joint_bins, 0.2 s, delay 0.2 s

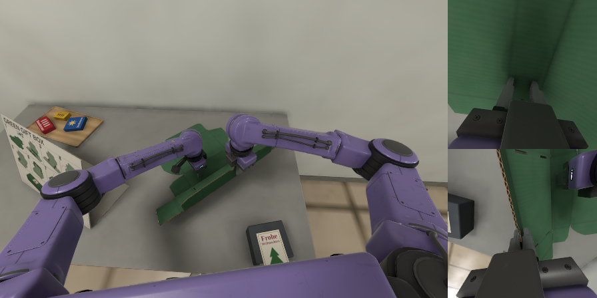R joints 71 39 99 113 -68 -113 -10, 430 -98 154, 0 0 -100, 87 49 0, 7. L joints 66 20 89 76 -84 -90 25, 518 56 15, 1 -1 -100, -87 -50 0, 35. Torso joints 793. Base. Head -7 54. Camera 119 -9 720, 58 -7 -81, -12 -99 0

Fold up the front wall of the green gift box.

124 134 127 131 122 133 131 0 128 143 134 143 127 138 104 97 128 128 128 128 128 128
